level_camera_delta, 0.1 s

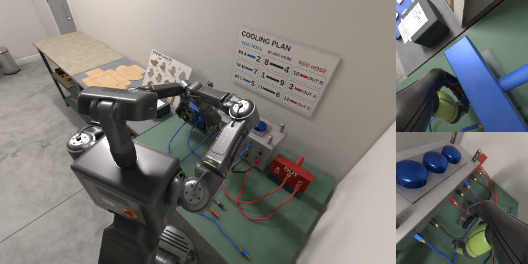R 86 725 783, -4 98 18, 82 14 -55, 30, tips 15 24 124, 24 69 125, 7 69 125, -10 40 66, -22 39 59. L -37 833 958, 38 85 -37, 68 -53 -51, 9, tips 14 -34 123, 23 -59 125, 7 -58 125, -10 -43 56, -22 -41 51. Base. Camera 922, 1 70 71, 100 -2 0

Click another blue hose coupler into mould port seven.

R500500500500500500501t500500500i500500500m500500500r500500500l500500500 L506500507500500500491t505473489i497515494m499513493r500500500l500500500
